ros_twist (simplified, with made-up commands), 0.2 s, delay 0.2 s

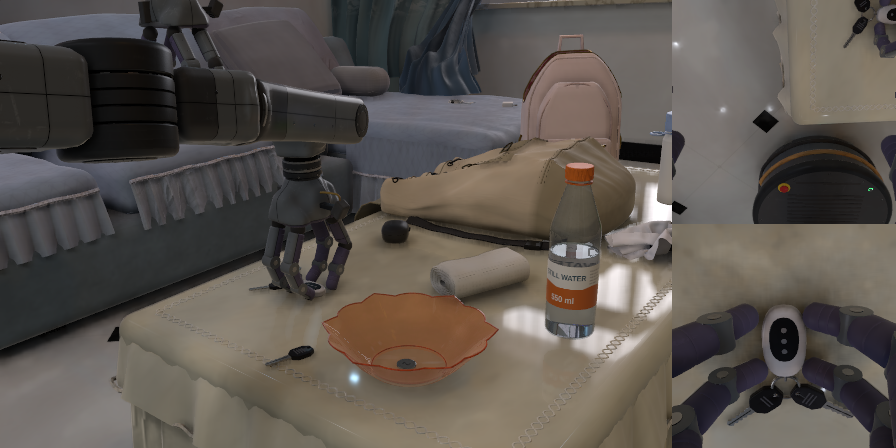R 790 -23 16, 0 0 -100, -100 -1 0, 29, tips 22 -26 174, 22 23 173, -22 23 173, -22 -22 173. L 718 179 304, 0 0 -100, 0 -100 0, 151, tips 22 88 176, 22 -88 176, -22 -88 176, -22 88 176. Camera 146 -775 439, 65 69 -31, 72 -70 -5

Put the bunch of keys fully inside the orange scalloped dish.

right_twist: {linear: {x: 0.000, y: 0.000, z: 0.022}, angular: {x: 0.00, y: 0.00, z: 0.00}}
right_gripper: {position: 0.008}
right_thumb: {thumb_x: 0.000, thumb_y: -0.008, thumb_z: 0.006}
right_index: {index_x: 0.000, index_y: 0.014, index_z: 0.011}
right_middle: {middle_x: 0.000, middle_y: 0.012, middle_z: 0.012}
right_ring: {ring_x: 0.000, ring_y: -0.014, ring_z: 0.010}
left_twist: {linear: {x: 0.000, y: 0.000, z: 0.000}, angular: {x: 0.00, y: 0.00, z: 0.00}}
left_gripper: {position: 0.151}
left_thumb: {thumb_x: 0.000, thumb_y: 0.000, thumb_z: 0.000}
left_index: {index_x: 0.000, index_y: 0.000, index_z: 0.000}
left_middle: {middle_x: 0.000, middle_y: 0.000, middle_z: 0.000}
left_ring: {ring_x: 0.000, ring_y: 0.000, ring_z: 0.000}
